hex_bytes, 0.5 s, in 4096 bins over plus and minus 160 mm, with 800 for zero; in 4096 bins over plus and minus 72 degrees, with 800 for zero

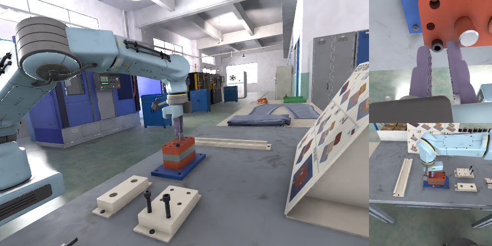R -26 137 626, 0 100 0, -33 0 -94, 17. Camera 237, -1 18 98, 100 8 0

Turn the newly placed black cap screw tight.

7AE8278008057F9206C49
